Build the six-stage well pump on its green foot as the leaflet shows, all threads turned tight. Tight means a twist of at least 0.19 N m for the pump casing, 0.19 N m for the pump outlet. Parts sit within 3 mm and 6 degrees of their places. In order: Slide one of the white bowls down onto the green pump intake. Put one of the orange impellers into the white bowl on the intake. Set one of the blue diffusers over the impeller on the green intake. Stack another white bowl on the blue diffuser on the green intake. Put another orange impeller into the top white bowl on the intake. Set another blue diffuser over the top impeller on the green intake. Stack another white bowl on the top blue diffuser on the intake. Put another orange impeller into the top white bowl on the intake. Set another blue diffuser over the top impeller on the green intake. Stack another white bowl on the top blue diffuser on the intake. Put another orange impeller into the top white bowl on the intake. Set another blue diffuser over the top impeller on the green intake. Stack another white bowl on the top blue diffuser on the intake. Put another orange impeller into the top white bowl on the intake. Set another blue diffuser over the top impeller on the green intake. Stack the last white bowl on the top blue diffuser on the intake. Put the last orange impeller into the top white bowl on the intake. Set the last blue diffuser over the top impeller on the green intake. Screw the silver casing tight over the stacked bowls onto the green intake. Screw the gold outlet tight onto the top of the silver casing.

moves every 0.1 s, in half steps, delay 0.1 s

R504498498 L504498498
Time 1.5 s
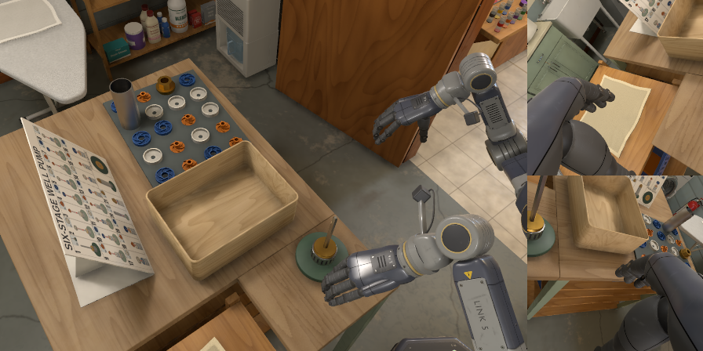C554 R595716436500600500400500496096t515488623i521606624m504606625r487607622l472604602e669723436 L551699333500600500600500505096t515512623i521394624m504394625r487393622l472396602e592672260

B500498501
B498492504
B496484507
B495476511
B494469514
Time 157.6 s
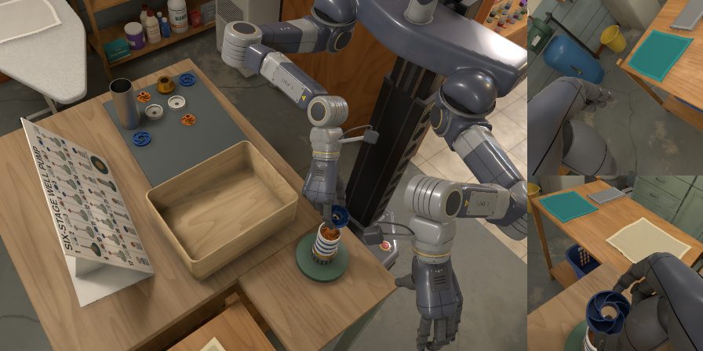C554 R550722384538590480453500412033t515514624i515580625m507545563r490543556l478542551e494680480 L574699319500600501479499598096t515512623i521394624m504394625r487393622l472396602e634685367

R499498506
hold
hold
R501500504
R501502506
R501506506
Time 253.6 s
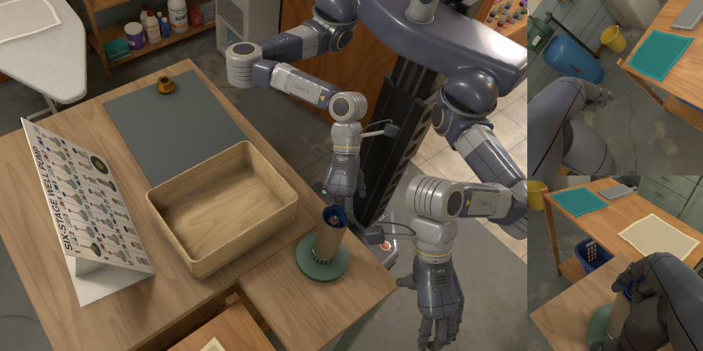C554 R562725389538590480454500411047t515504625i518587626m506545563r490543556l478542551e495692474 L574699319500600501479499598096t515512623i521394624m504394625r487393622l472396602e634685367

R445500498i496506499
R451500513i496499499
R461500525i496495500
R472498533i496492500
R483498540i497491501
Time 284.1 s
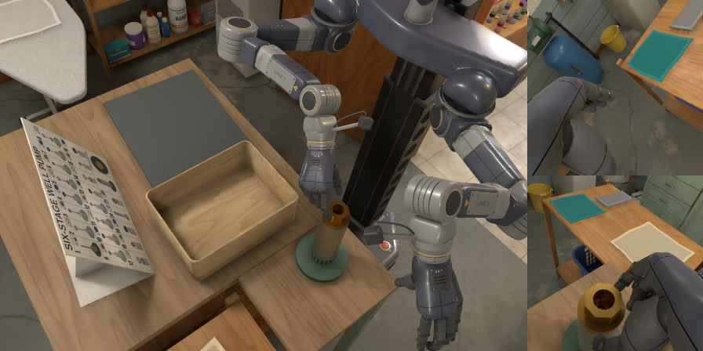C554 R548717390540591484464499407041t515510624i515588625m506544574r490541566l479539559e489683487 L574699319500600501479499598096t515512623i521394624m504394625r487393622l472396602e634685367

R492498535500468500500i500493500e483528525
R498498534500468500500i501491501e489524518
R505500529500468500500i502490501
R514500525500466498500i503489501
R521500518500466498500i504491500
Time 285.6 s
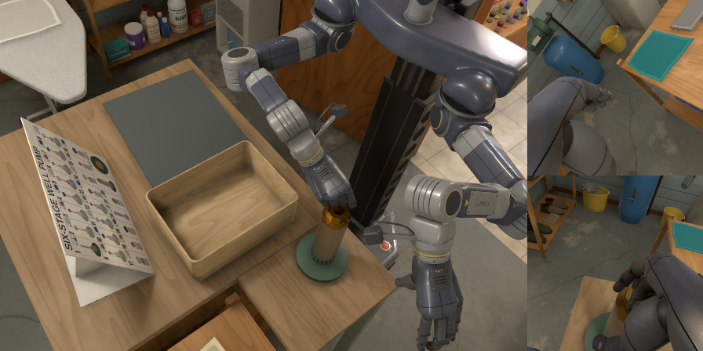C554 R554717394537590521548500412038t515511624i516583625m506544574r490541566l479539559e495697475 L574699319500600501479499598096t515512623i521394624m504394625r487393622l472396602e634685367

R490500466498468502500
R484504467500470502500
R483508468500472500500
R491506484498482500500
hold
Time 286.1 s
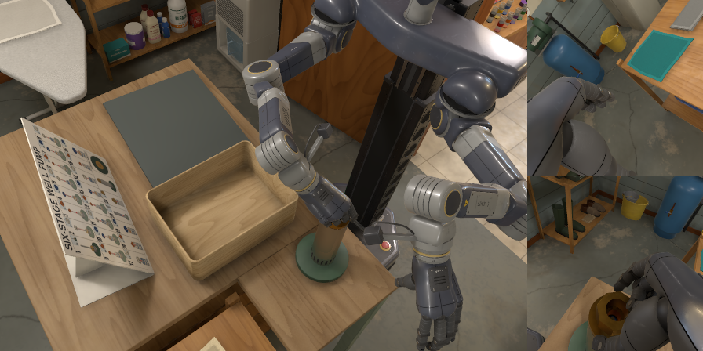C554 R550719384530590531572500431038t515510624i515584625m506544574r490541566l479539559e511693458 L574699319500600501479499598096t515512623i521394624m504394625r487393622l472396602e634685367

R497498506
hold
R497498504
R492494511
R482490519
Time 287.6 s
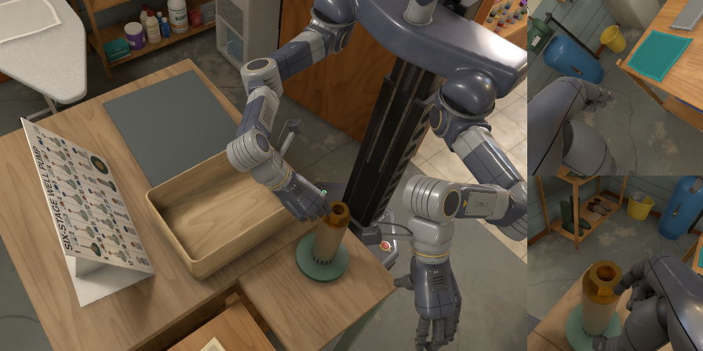C554 R537717390529591531573500432034t515511624i515576625m506544574r490541566l479539559e505694464 L573699319500600501480500598096t515512623i521394624m504394625r487393622l472396602e634685367

R488500508500498500500i500504501
R474500485i499508500
R485500473500498500500
R503498470500498500500i499505500
R519498473
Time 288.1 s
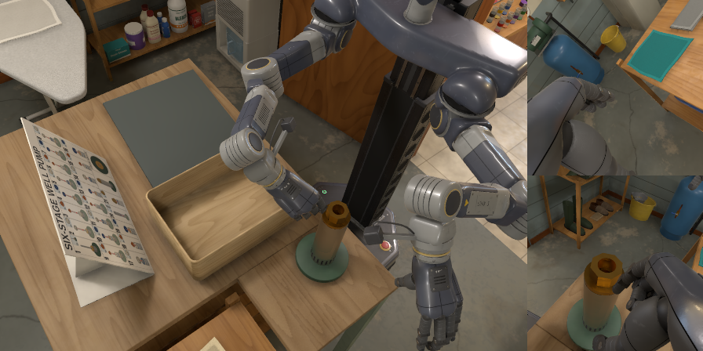C554 R534717387528590532575500434037t515511624i516582625m506544574r490541566l479539559e512690458 L573699319500600501479499598096t515512623i521394624m504394625r487393622l472396602e634685367

R527498476
R532498483
R536500492500498500500
R536500501
R537500509e477510512
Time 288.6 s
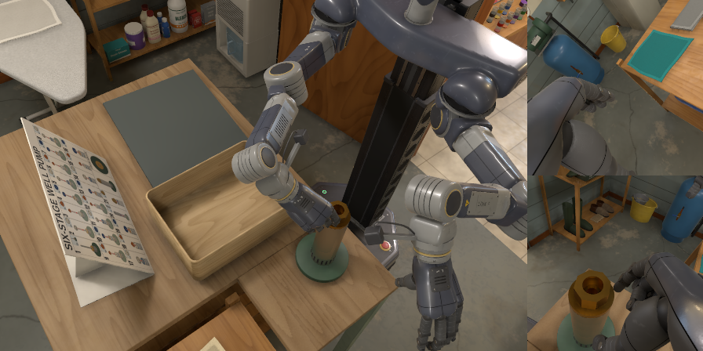C554 R542717381528590533576500434038t515511624i515584625m506544574r490541566l479539559e521688453 L574699319500600501479499598096t515512623i521394624m504394625r487393622l472396602e634685367

R538504517e464518518
R534510523500498500500
R521506516
hold
hold
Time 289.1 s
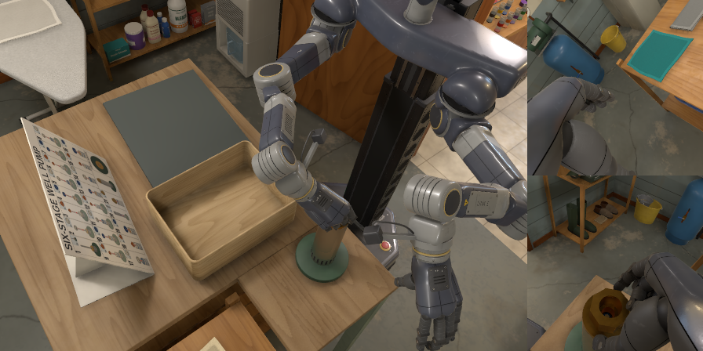C554 R550719384527590533576500435038t515511624i515584625m506544574r490541566l479539559e514692456 L574699319500600501479500598096t515512623i521394624m504394625r487393622l472396602e634685367

hold
R499498506t500505500i500496500
Rt500513500i500488500
Ri500488500
Rt500501500i500498500
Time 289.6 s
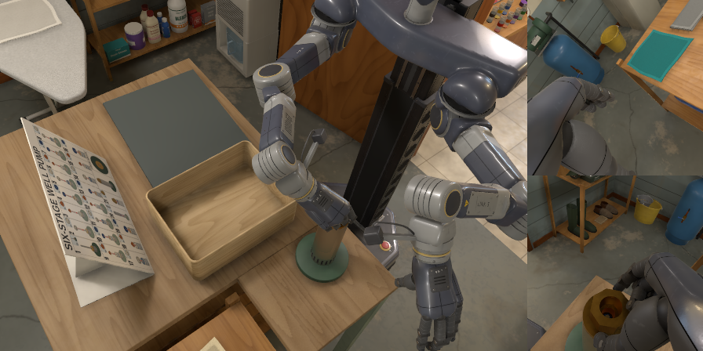C554 R549719384528590533576500435028t515518624i515578626m506544574r490541566l479539559e514692457 L574699319500600501479499598096t515512623i521394624m504394625r487393622l472396602e634685367

Rt501505499i501492499m500500498r500500498l500500499
Rt502514497i502483497m500500497r500500497l500500497
R499500506498504500500t502520495i502479495m500500497l501500497
R499500506498516500500t502518496m500500497r500500497
R499498508500530500500t502522495i503475494m500500497r500500497l501501498
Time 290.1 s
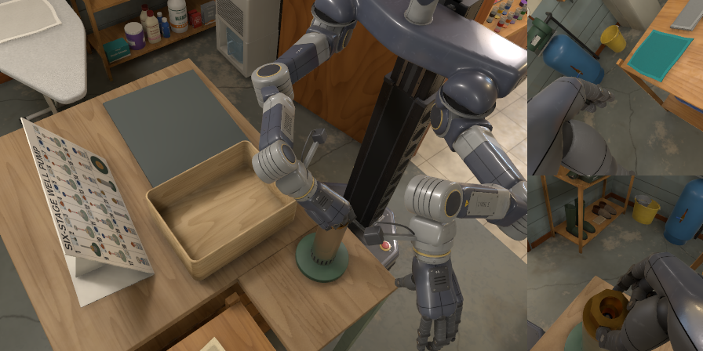C554 R550719384529591531574500433025t515520624i515576625m506544571r490541563l479539557e513692457 L574699319500600501479499598096t515512623i521394624m504394625r487393622l472396602e634685367

R499498508500538500500m500500497l500500498
R499498508500538500500m500500497r500500497l500500498
R499498508500538500500m500500497l500500498e460502539
R499498508500538500500m500500497r500500497l500501498
R499498508498538500500
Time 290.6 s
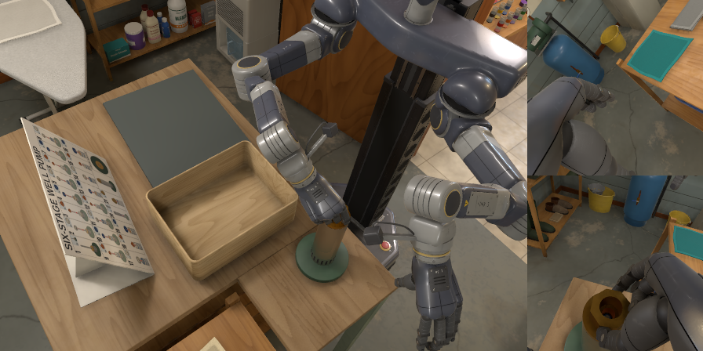C554 R549719384538591519545500410025t515521624i516576625m506544565r490541559l479540553e499695469 L574699319500600501479499598096t515512623i521394624m504394625r487393622l472396602e634685367

R499498508498538500500m500501497r500501498l500501498
R499498508500538498500
R499498508500538498500e481482527
R499498508500538500500r499501499l500501499
R499498508500540500500
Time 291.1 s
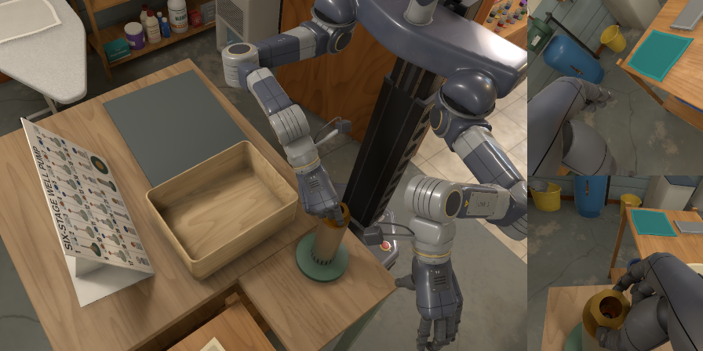C554 R549719385542590504510500401025t515521624i516576625m506545563r490542557l478541551e493692478 L574699319500600501479499598096t515512623i521394624m504394625r487393622l472396602e634685367

R499498506500540500500
R499498506500538500500
R499498506500538502500
R499498506500538502500e502456509
R501498506498538500500
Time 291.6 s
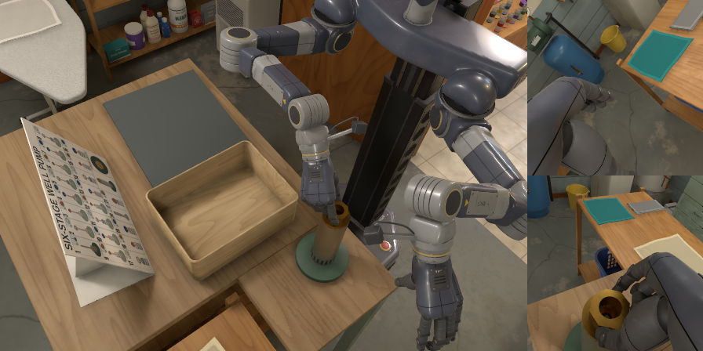C554 R549719385541591489474500403026t516520624i516576625m506545563r490542556l478542551e492683482 L574699319500600501479499598096t515512623i521394624m504394625r487393622l472396602e634685367

R501498506498538500500
R499498506500538500500
R499498506500538500500e518466489
R501498506500538500500
R501498506500538500500
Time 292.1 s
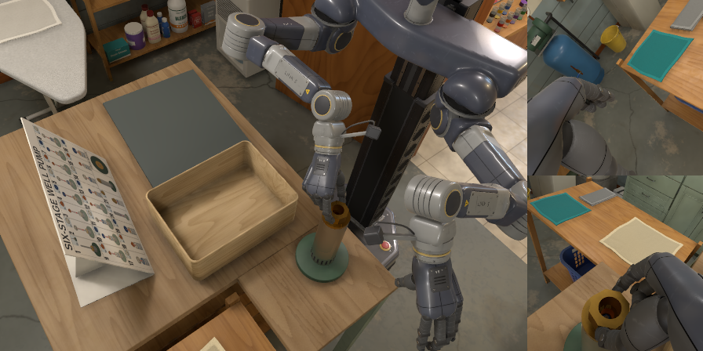C554 R550719385535590476445499416026t516520624i516576625m506545563r490542556l478542551e495675481 L574699319500600501479499598096t515512623i521394624m504394625r487393622l472396602e634685367

R501498506500538500500e520498471
R501498506500538500500
R501498506500538500500
R501498506500538500500
R501498504500538500500e527516462
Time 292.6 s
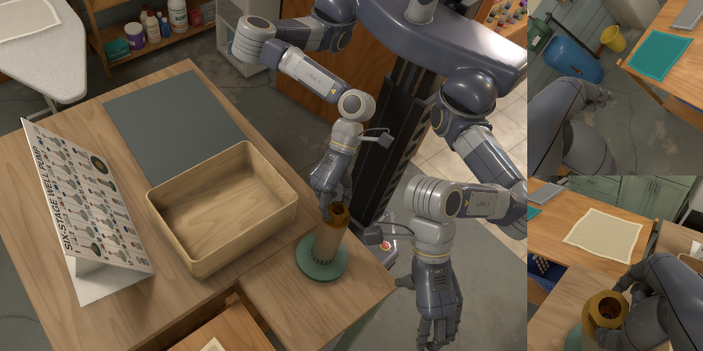C554 R550719385524590464417500444026t516519624i516575625m506545563r490542556l478542551e502671472 L574699319500600501479499598096t515512623i521394624m504394625r487393622l472396602e634685367

R501498504500538500500
R501498504500538500500
R501498504500538502500i502478494r500501499
R501498504500538502500
R501498504500534500500
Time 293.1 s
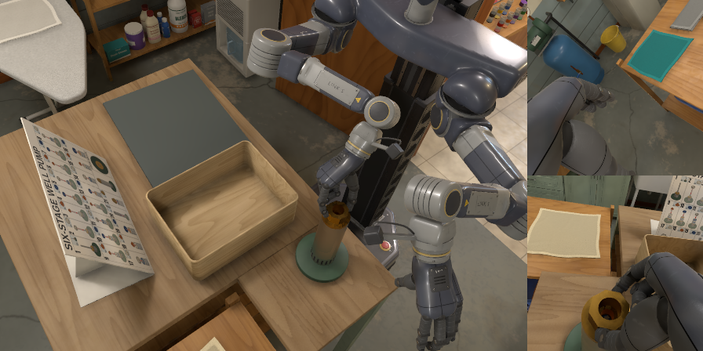C554 R550719385509590458403500477026t516519624i516574625m506545563r490543556l478542551e512673463 L574699319500600501479499598096t515512623i521394624m504394625r487393622l472396602e634685367

R499498506500522500500
hold
hold
R499498504
hold
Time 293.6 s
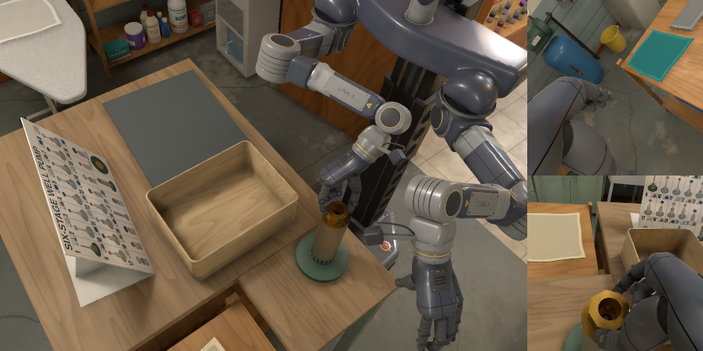C554 R550719385506590458401500487026t516518624i516574625m506545563r490543556l478542550e515674460 L574699319500600501479499598096t515512623i521394624m504394625r487393622l472396602e634685367

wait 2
Rt501521495i501482496
Rt500509499i500492499
R497496504t500499500i500501500
Rt500498500i501502500
Rt500498500i501503500
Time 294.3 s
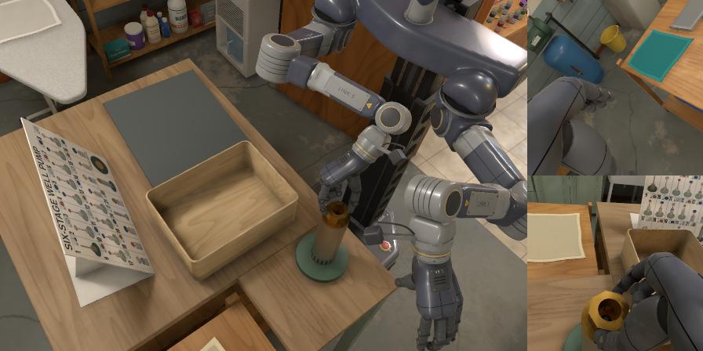C554 R550718385505590458401500487030t516515625i515575625m506545563r490543556l478542550e515673460 L574699319500600501479499598096t515512623i521394624m504394625r487393622l472396602e634685367

Rt500498500i500504500
Rt500494500i500506500m500499504r500499504l500499503
Rm500499506
Rt500497500i500504500m500500506r500498507l501498506
Ri499502500m500500506l501499503
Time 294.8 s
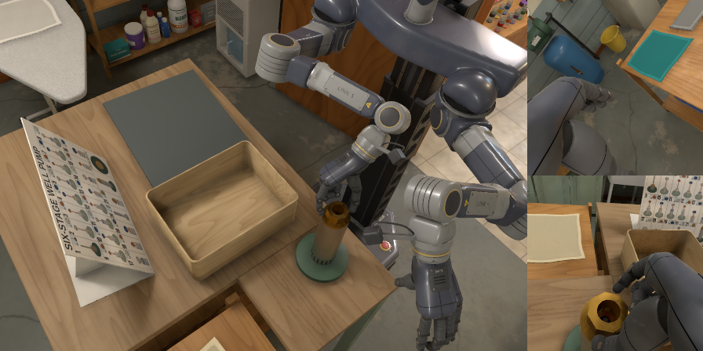C554 R550718385505590458401500487039t515509625i516582625m506544568r490541560l478540554e515673460 L574699319500600501479499598096t515512623i521394624m504394625r487393622l472396602e634685367

R501500504500498500500m500500505r500500503l500500502
R499500504500478500500t500501500m500499504r500500502l500500502
R498500502500452500500r500500502
R493500503500438500500r500500502e436510551
R493498503498436500500m500500501r500500502l500500502
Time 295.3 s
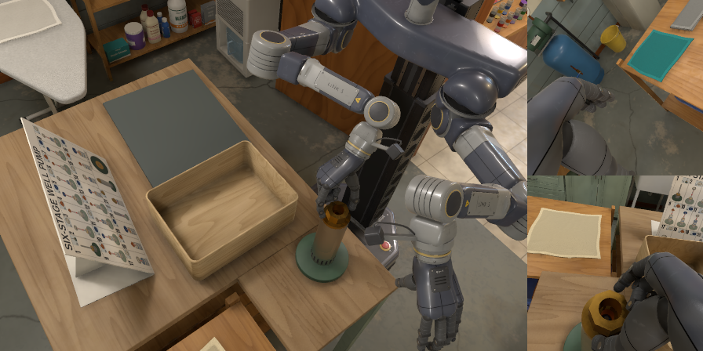C554 R550719385517591462409500458038t515510625i515583625m506543574r490541565l478539558e506675467 L574699319500600501479499598096t515512623i521394624m504394625r487393622l472396602e634685367

R496498501498436500500e444522553
R498498500500436500500
R500498498500436500500
R498498498500436500500e468542531
R496498499500436500500
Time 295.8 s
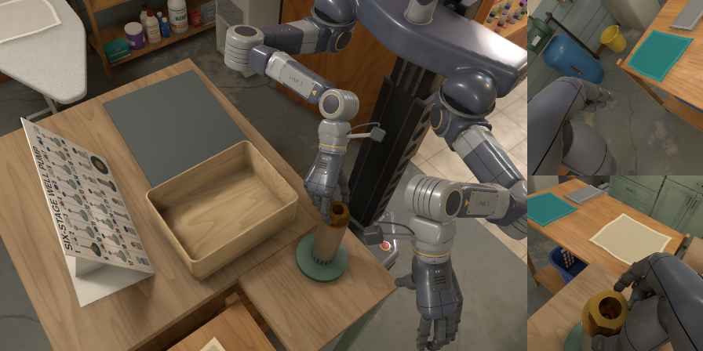C554 R550719385536591479450500414038t515510625i515583625m506543574r490541566l478539559e493683479 L574699319500600501479499598096t515512623i521394624m504394625r487393622l472396602e634685367

R496498499498436500500e483544515
R498500498498436500500
R498498498500436500500
R500500498500434502500
R502500498500434502500
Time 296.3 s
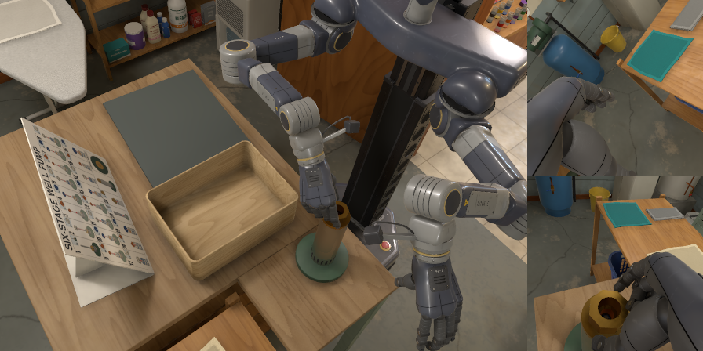C554 R549719384542590504508500400038t515510625i515583625m506543574r490541566l478539559e493695477 L574699319500600501479499598096t515512623i521394624m504394625r487393622l472396602e634685367

R502500500500436500500
R502498500498436500500e542502449
R502498500498436502500
R502498498498438502500
R502500500500456500500
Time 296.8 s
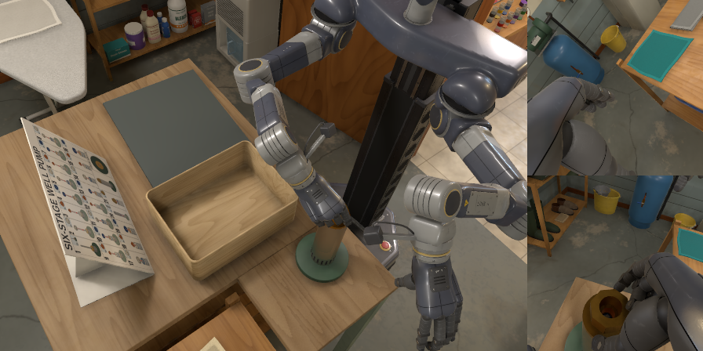C554 R549719384533590527563500423038t515510625i515583625m506543574r490541566l478539559e506696462 L574699319500600501479500598096t515512623i521394624m504394625r487393622l472396602e634685367

hold
hold
R499498506
Rt499501500i500497500
Rt499510500i500489500
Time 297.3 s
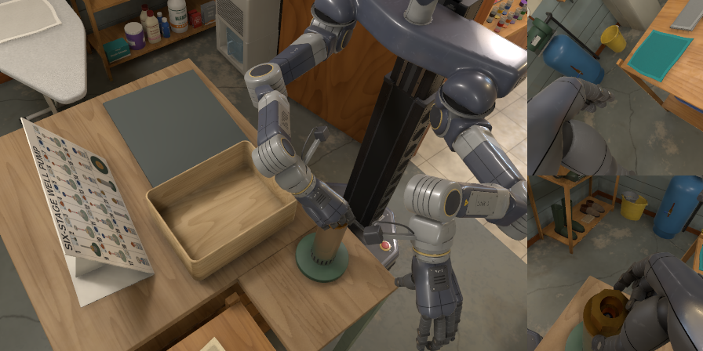C554 R549719384531590530569500428038t515510625i515583625m506543574r490541566l478539559e509695460 L573699319500600500479500598096t515512623i521394624m504394625r487393622l472396602e634685367

Rt499511500i500488500
Rt500510500i500501500
Rt501500499i501496499
Rt502509498i502487498m500500497r500500497l501500498
Rt502516496i503477495
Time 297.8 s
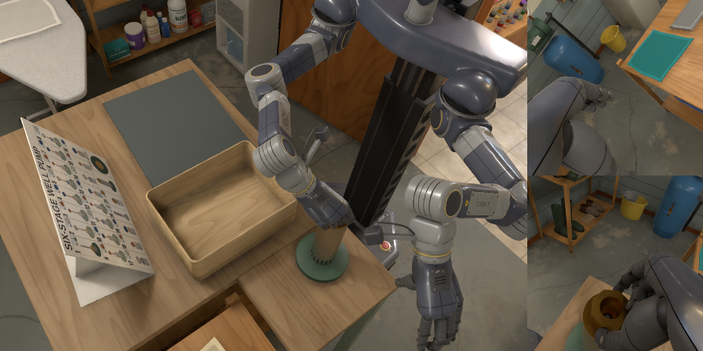C554 R549719384531590530569500428028t515518624i515578625m506543574r490541566l478539559e509695460 L574699319500600501479499598096t515512623i521394624m504394625r487393622l472396602e634685367

R499498504t501519496i502476495m500500497r500500497l501501497
Rt501521495i502475494m500500497r500500497
R497498506498512502500m500500497r500500497l500500498
R497498508498528502500m500500497r500500497l500500498
R495498507500536500500m500500497r500500497l500500498
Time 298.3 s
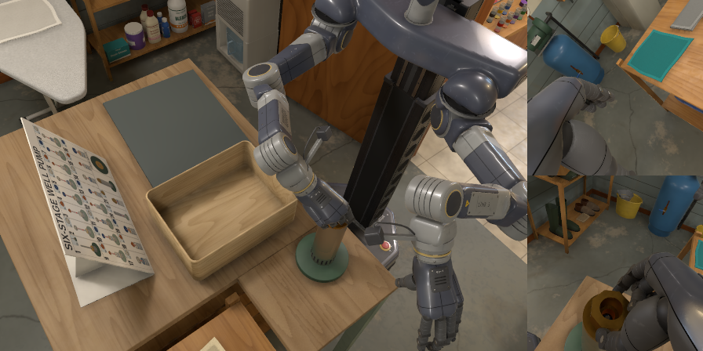C554 R550719384532591527565500424026t515519624i515576625m506543569r490541561l479540556e508696461 L574699319500600501479499598096t515512623i521394624m504394625r487393622l472396602e634685367

R495498507500536498500e463504536
R497498508500536500500t502520496m500500497r500501497l500501498
R497498508500538500500
R497498508500538500500
R497498508500536500500m500501498r500501498l500501498
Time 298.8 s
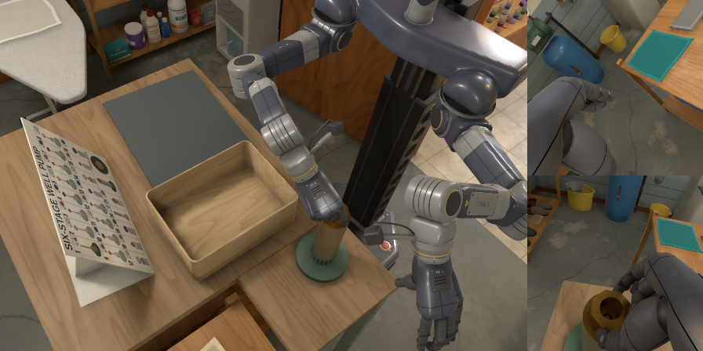C554 R550719384540591513532500405026t515519624i515576625m506543565r490541557l478541552e497697472 L574699319500600501479499598096t515512623i521394624m504394625r487393622l472396602e634685367

R497498508500536500500
R497498508500538500500
R497498508498538500500e483476525
R497498508498536500500
R499498508500536500500
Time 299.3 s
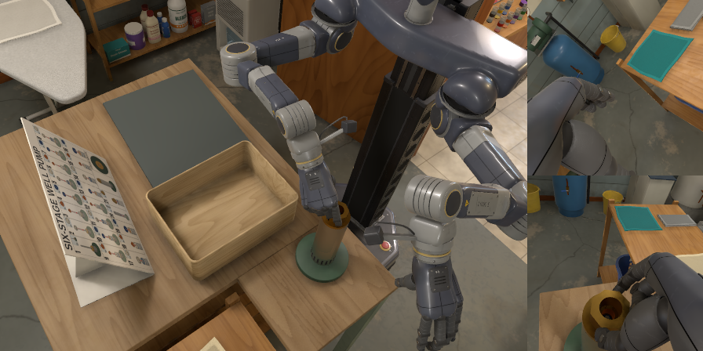C554 R549719384542591499499499400027t516519624i515576625m506544563r490542556l478542551e492693479 L574699319500600501479499598096t515512623i521394624m504394625r487393622l472396602e634685367

R499498508500538500500
R499498508500538500500
R499498508500536500500
R499498508500536500500e506466499
R499498508500538500500e509466496
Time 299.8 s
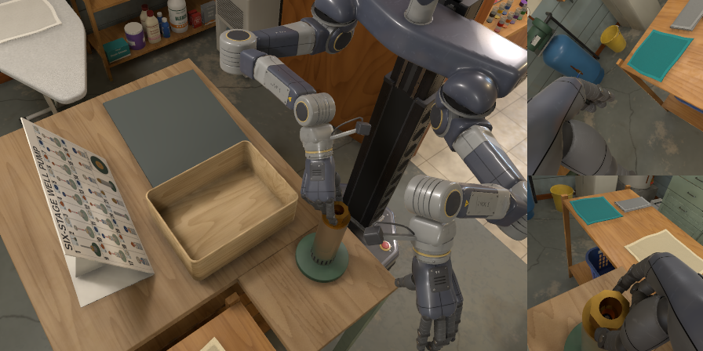C554 R550719385540590486469499405027t516519624i515576625m506544563r490542556l478542551e491687481 L574699319500600501479499598096t515512623i521394624m504394625r487393622l472396602e634685367

R499498508500538500500e514466490
R499498508500536500500
R499498506500530500500
R497498506500520500500
R497498506500516500500
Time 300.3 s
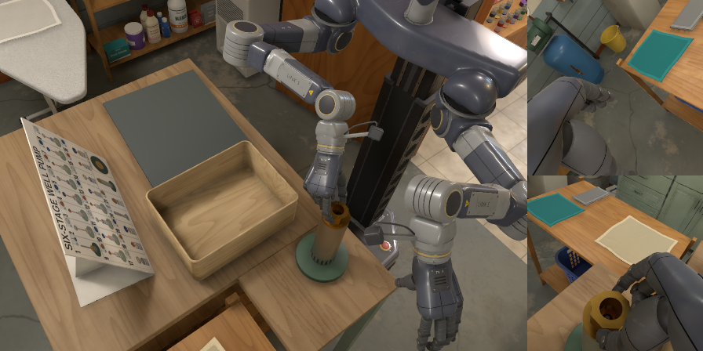C554 R550719385535590475442500419027t514519624i516576625m506544563r490542556l478542551e495679479 L574699319500600501479499598096t515512623i521394624m504394625r487393622l472396602e634685367

R497498506500514502500
R497498506500514502500
R497498506500514500500
R497498506500516500500
R499498504500496500500t505521495r499501500
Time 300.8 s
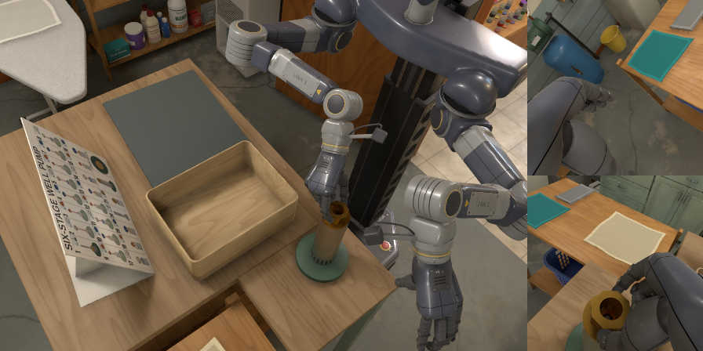C554 R550719385532590471433500426027t513519624i516576625m506544563r490542556l478542551e497677477 L574699319500600501479499598096t515512623i521394624m504394625r487393622l472396602e634685367

hold
hold
hold
hold
R501498506500516502500
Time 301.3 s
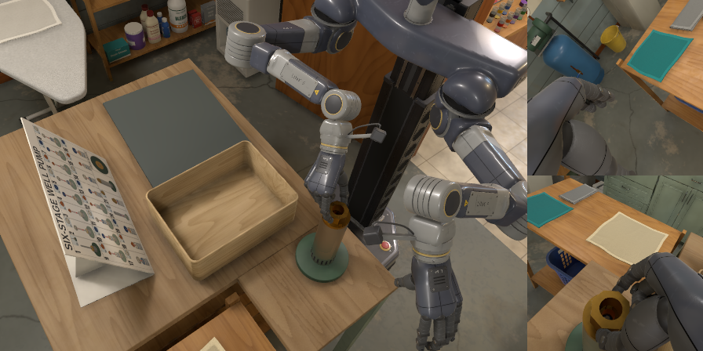C554 R550719385533590473436500423027t514519624i515576625m506544563r490543556l478542551e496678477 L574699319500600501479499598096t515512623i521394624m504394625r487393622l472396602e634685367

R501498508500528502500
R499498508500520502500
hold
Rt507521495
hold
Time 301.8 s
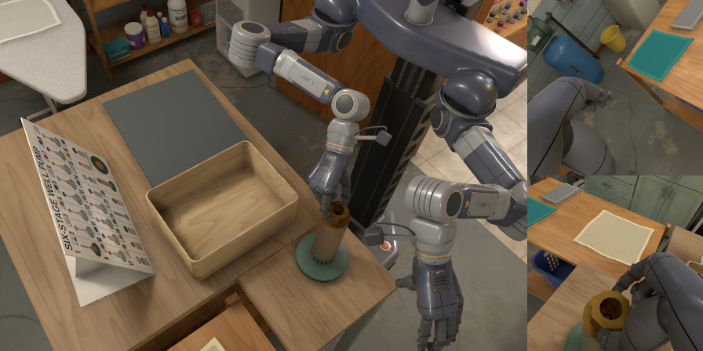C554 R550719385529591469428500431027t513519624i516576625m506544563r490543556l478542551e498676475 L574699319500600501479499598096t515512623i521394624m504394625r487393622l472396602e634685367

R499498506500506500500
R499498506500518500500e514486488
R501498506498528502500
R499498506498522502500
R499498506500510500500
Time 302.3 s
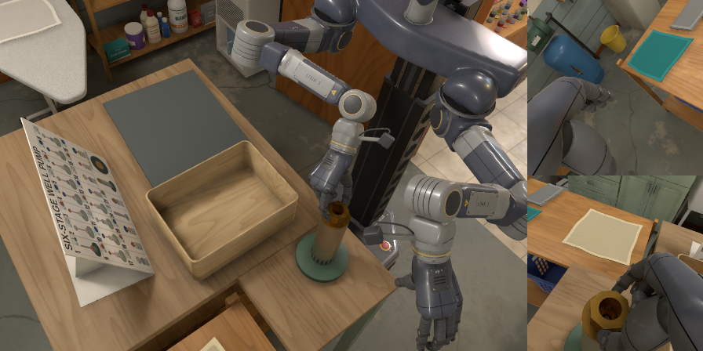C554 R550719385524590465419499441027t514518624i515575625m506544563r490543556l478542551e501674473 L574699319500600501479500598096t515512623i521394624m504394625r487393622l472396602e634685367

hold
hold
Rt507522495i502478495
R502498502500504500500
R504498503500514500500
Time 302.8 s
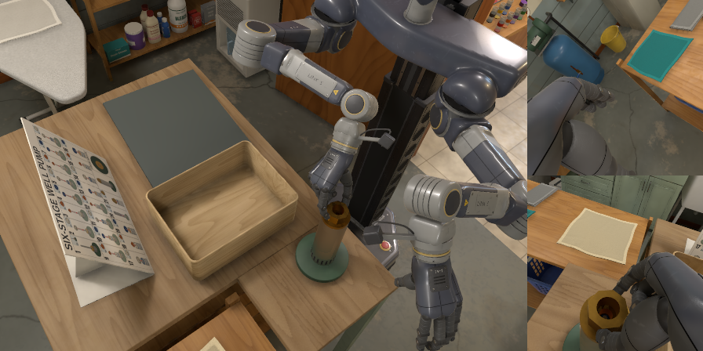C554 R549719385524591465418499442026t514518624i515575625m506544563r490543556l478542551e501674472 L574699319500600501479499598096t515512623i521394624m504394625r487393622l472396602e634685367

R504498503500524500500
R504498503500530500500
R504498501500530500500e531490475
R500500502500494500500
R500500502t512522496i502479495
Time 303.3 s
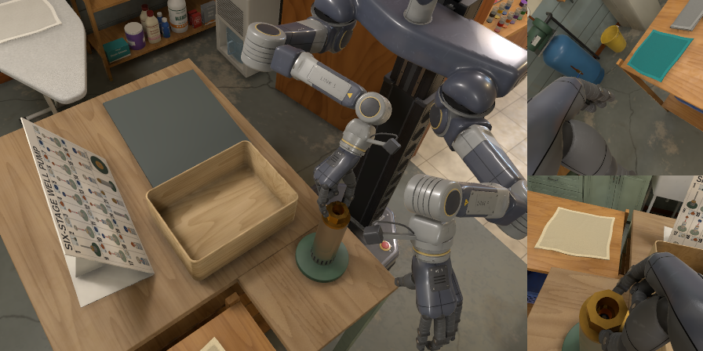C554 R550719386519591462411499454025t511519623i515574625m506544563r490543556l478542551e505672469 L574699319500600501479499598096t515512623i521394624m504394625r487393622l472396602e634685367

hold
hold
hold
R505500497498516500500
R507500495498528498500
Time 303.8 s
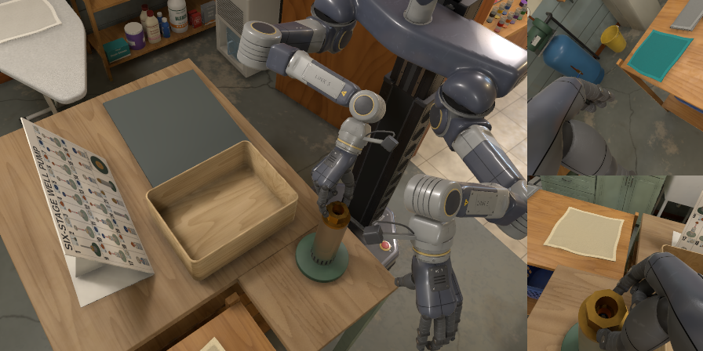C554 R549719386519591462411499455026t512519624i515574625m506544563r490543556l478542551e505673469 L574699319500600500479500598096t515512623i521394624m504394625r487393622l472396602e634685367

R507500495500520498500
Rt513522496
R503500496500504500500
Rt515522495
R505502497498506500500
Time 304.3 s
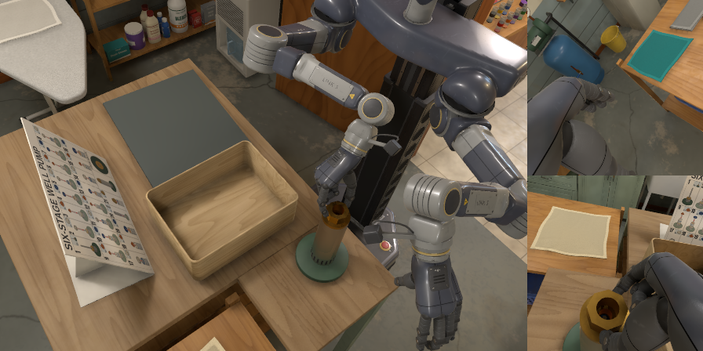C554 R550718386516591461407500462026t510519624i515574625m506544563r490543556l478542551e508673466 L573699319500600500479500598096t515512623i521394624m504394625r487393622l472396602e634685367

R505502497498516500500
R505500497500526500500t517522495
R504500501500522500500t509522495
hold
hold
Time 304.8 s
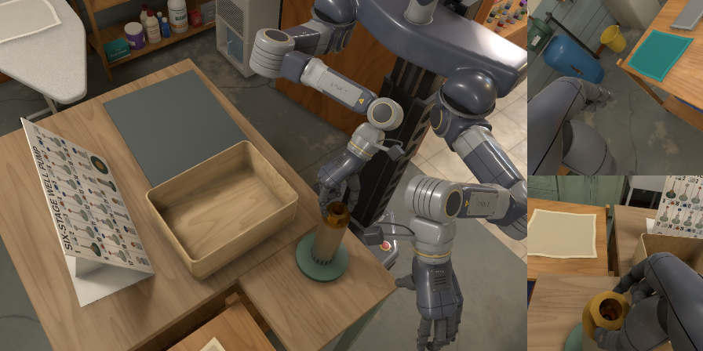C554 R550719385511590459403500475026t516519624i515574625m506544563r490543556l478542551e512673463 L574699319500600501479499598096t515512623i521394624m504394625r487393622l472396602e634685367

R502500502500502500500
R502500502500504500500
R504500503500516500500
R504500503500528500500e531498477
R504500503500522500500
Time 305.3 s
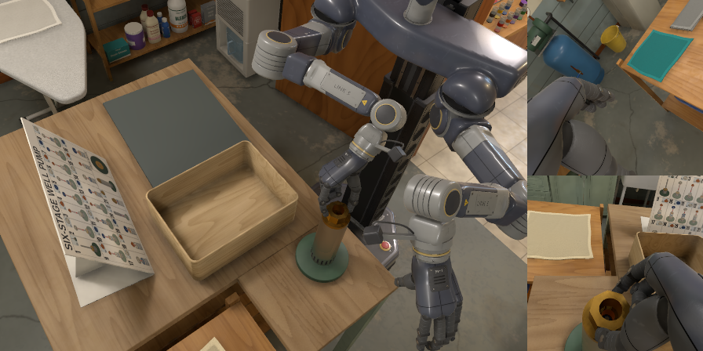C554 R550719385507590458401500484026t515519624i516574625m506544563r490543556l478542551e515672461 L573699319500600501479499598096t515512623i521394624m504394625r487393622l472396602e634685367

hold
hold
hold
Rt505511499i500489498
R499498504t499500500i499500500
Rt500499500i500501500
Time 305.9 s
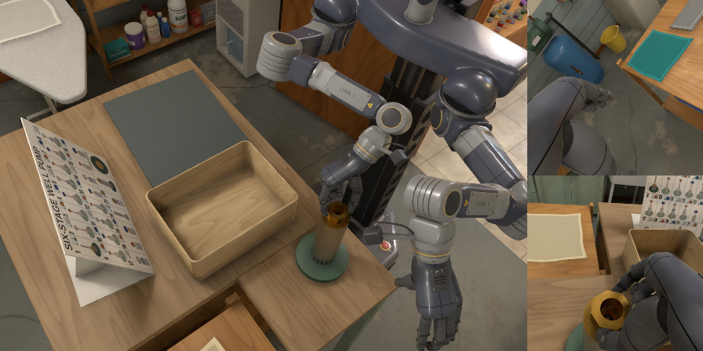C554 R550719385506590457401500487027t514518624i516576626m506544563r490543556l478542551e516672460 L574699319500600501479499598096t515512623i521394624m504394625r487393622l472396602e634685367

Rt500498500i500502500
Rt501497500i500503500
R500500502500502500500t501493500i500507500m500499503r500499502l500499501
Rt501493500m500500506r501497503l501497503
Rt501496500i500503499m500499507r500498506l500499504
